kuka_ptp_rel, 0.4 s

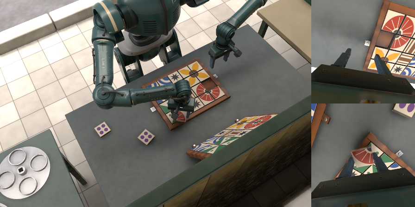R joints 73 31 -84 101 75 -90 -72, 440 -101 61, 0 0 -100, -63 -77 1, 55. L joints 98 58 -110 136 -98 77 78, 313 201 95, 1 0 -100, 0 -100 0, 70. Torso joints 419. Base. Camera 926 -475 1220, -44 23 -87, 51 86 -3

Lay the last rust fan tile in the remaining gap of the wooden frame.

R: PTP_REL {A1 0.34, A2 -13.97, A3 -2.13, A4 -2.46, A5 -1.23, A6 -1.50, A7 -2.54}
R: GRIP(47.1)
L: PTP_REL {A1 2.31, A2 12.22, A3 0.48, A4 -3.88, A5 2.74, A6 2.11, A7 -16.48}
